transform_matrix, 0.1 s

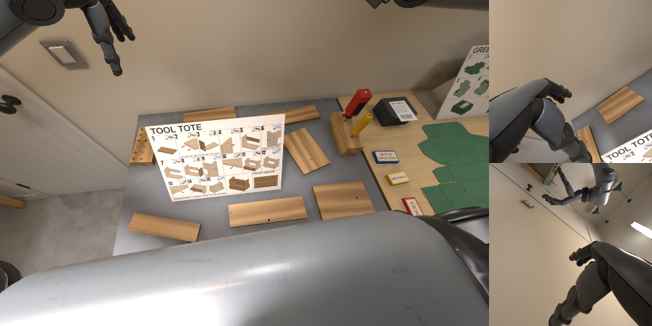R 589 -172 644, 98 17 6, -18 97 14, 96, tips 17 -13 122, 29 106 123, 6 107 125, -18 107 121. L 537 184 464, 0 0 -100, -100 0 0, 96, tips 17 13 122, 29 -106 123, 6 -107 125, -18 -107 121. Base. Head -9 62. Camera 113 -10 698, 46 -7 -89, -16 -99 0
right matrix: 0.033 -0.179 0.983 0.589 0.144 0.974 0.172 -0.172 -0.989 0.136 0.058 0.644; gripper: 0.096; thumb: 0.017 -0.013 0.122; index: 0.029 0.106 0.123; middle: 0.006 0.107 0.125; ring: -0.018 0.107 0.121
left matrix: 0.000 -1.000 -0.001 0.537 -1.000 0.000 -0.001 0.184 0.001 0.001 -1.000 0.464; gripper: 0.096; thumb: 0.017 0.013 0.122; index: 0.029 -0.106 0.123; middle: 0.006 -0.107 0.125; ring: -0.018 -0.107 0.121
base: 0.000 0.000 0.000
head: -0.159 1.089

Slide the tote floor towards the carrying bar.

right matrix: -0.299 -0.053 0.953 0.587 0.298 0.943 0.146 -0.195 -0.907 0.327 -0.266 0.575
left matrix: 0.000 -1.000 0.000 0.537 -1.000 0.000 0.000 0.184 0.000 0.000 -1.000 0.464
